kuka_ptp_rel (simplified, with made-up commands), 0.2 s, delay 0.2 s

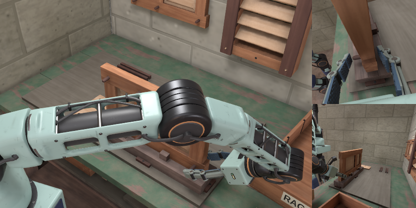R joints 65 76 11 59 28 86 36, 420 -327 88, 26 78 -57, 95 -31 1, 67. Torso joints 440. Base. Camera -294 -431 878, 74 24 -62, 32 -95 2

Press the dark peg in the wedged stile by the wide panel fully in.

PTP_REL {A1 0.30, A2 0.12, A3 -0.17, A4 -1.40, A5 -0.15, A6 1.36, A7 0.30}
